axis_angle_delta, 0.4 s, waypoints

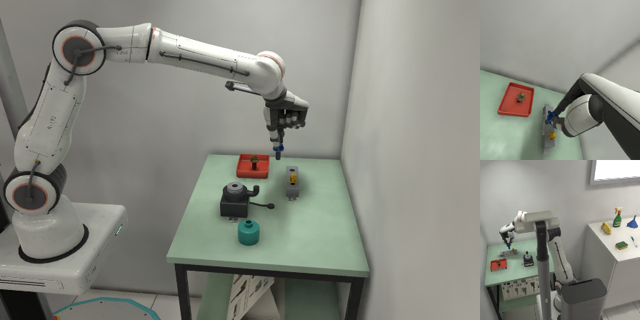R 645 337 990, 4 7 -100, 40 91 8, 1, tips 21 47 177, 23 75 179, 9 64 89, -14 60 80, -31 60 72. Camera 637 -698 1465, -10 88 -47, 99 11 -1

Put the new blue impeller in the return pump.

position: -10.5 -12.5 0.9; rotation: -0.08 0.12 -0.99 5.8; gripper: 0.0; thumb: 0.2 1.8 -0.6; index: 0.3 -1.8 -0.7; middle: 0.0 0.0 0.0; ring: 0.0 0.0 0.0; little: 0.1 0.0 0.0
